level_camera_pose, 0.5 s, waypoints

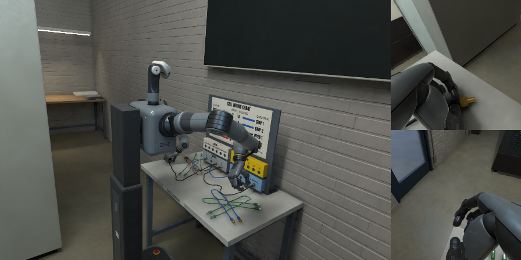R 269 581 1047, 44 86 -27, -77 20 -61, 8, tips 17 29 108, 25 63 109, 6 44 75, -13 40 67. L -165 806 1832, -6 95 30, 96 -2 28, 0, tips 17 -34 107, 25 -56 108, 6 -44 65, -13 -41 58. Base. Camera 807, 2 27 96, 100 -6 0
R567645512544586473423520439008t500500500i500500500m500500500r500500500 L459702708494595530596498528000t500500500i500500500m500500500r500500500 B500500500

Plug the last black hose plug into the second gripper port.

R567645512544586473423520439009t500499500m500500499 L459690708494595530596498527000t504483491i499516489m500499498
